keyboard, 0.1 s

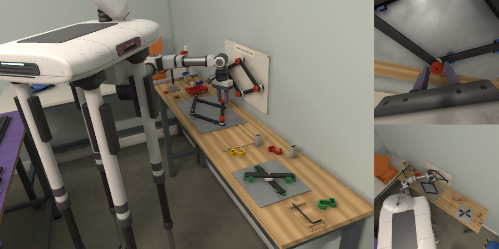R 140 670 1523, 1 100 -1, -69 2 72, 37. Base. Camera 723, -4 47 88, 100 9 0

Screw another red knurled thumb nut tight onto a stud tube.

> q12
